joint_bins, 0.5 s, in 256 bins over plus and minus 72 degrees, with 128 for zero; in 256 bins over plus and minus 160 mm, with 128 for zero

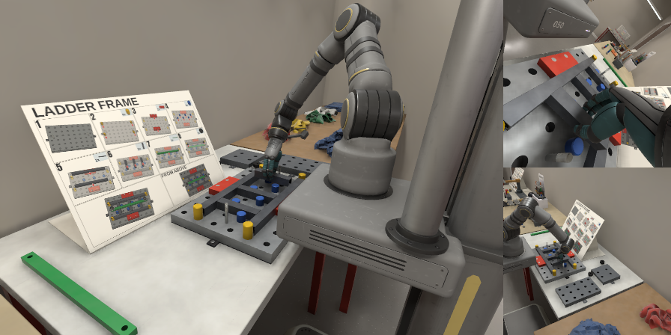R joints 67 40 32 115 11 54 -137, 333 -117 44, 2 0 -100, -1 100 0, 19, tips 13 23 104, 19 55 105, 5 55 105. Torso joints 591. Base. Camera -10 613 388, 46 -81 -37, -86 -51 3

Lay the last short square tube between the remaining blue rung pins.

125 131 126 125 126 129 131 15 128 128 128 128 128 128 128 128 128 128 128 128 128
